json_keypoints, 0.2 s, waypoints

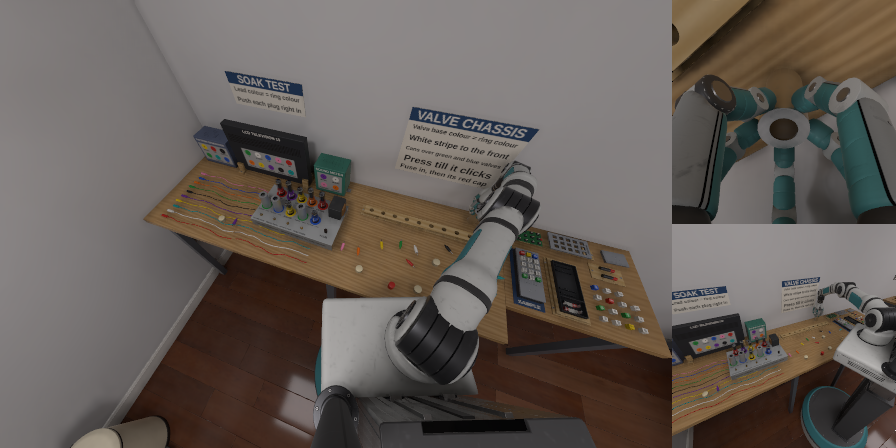R 610 -487 74, 0 0 -100, 94 -34 0, 33, tips 0 -23 146, 22 -7 146, 15 20 146, -15 21 146, -24 -8 146. Base. Camera 13 182 913, 55 -1 -84, -2 -100 0
{"arm": {"points": [609.4, -487.7, 194.0, 584.9, -478.4, 73.9, 634.8, -496.5, 74.1], "thumb": [0.0, -23.5, 145.9], "index": [22.3, -7.2, 146.0], "middle": [14.5, 19.8, 145.7], "ring": [-14.8, 20.9, 145.9], "little": [-23.5, -7.9, 146.0]}, "base": [0.0, 0.0, 0.000]}

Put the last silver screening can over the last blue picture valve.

{"arm": {"points": [609.5, -487.7, 200.3, 591.8, -480.9, 80.2, 628.1, -494.0, 80.3], "thumb": [0.0, -4.6, 135.3], "index": [-2.7, 0.7, 130.0], "middle": [-2.0, -2.5, 129.4], "ring": [1.5, -1.8, 129.6], "little": [3.5, 1.9, 129.0]}, "base": [0.0, 0.1, 0.000]}
